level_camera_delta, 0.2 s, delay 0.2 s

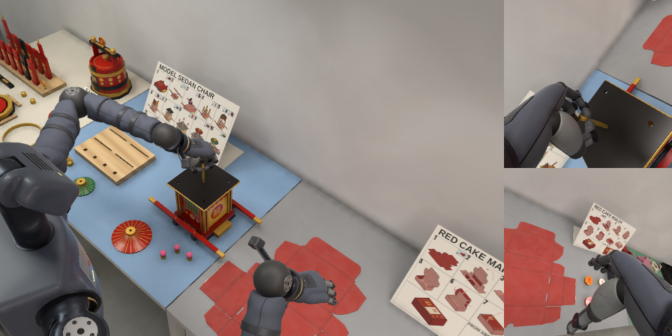R 169 982 510, 0 100 0, 89 0 45, 96, tips 15 -12 123, 21 106 124, 4 106 125, -13 107 122, -28 104 102. L -92 1106 1019, 2 100 7, -87 5 -49, 0, tips 19 -35 107, 20 -53 109, 7 -45 63, -11 -43 56, -22 -42 51. Camera 1353, 4 73 68, 100 -6 0

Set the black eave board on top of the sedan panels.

R500500500 L499506501500500500500t500489495i501511492m500500501r500500500l501500500
